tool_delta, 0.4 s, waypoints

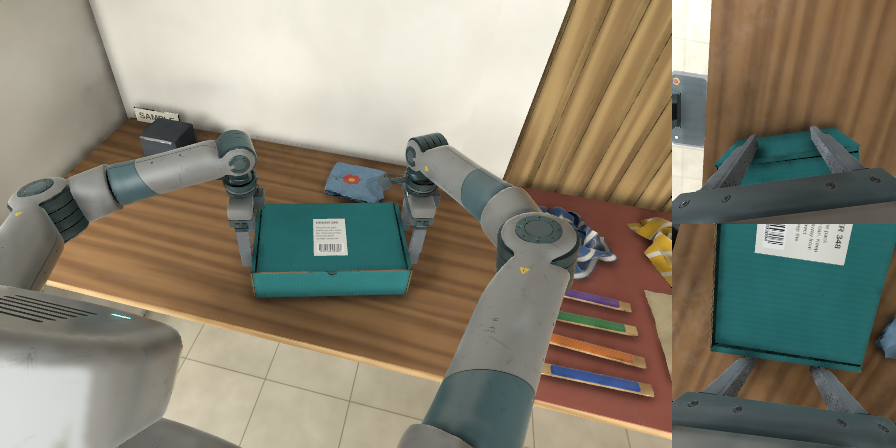R 201 778 731, 0 100 -1, -5 1 100, 96. L -175 775 711, 0 100 0, -6 0 100, 96. Base. Camera 840, 2 70 71, 100 -3 0

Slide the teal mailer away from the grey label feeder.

R503501499 L497500500500500501500 B500500500
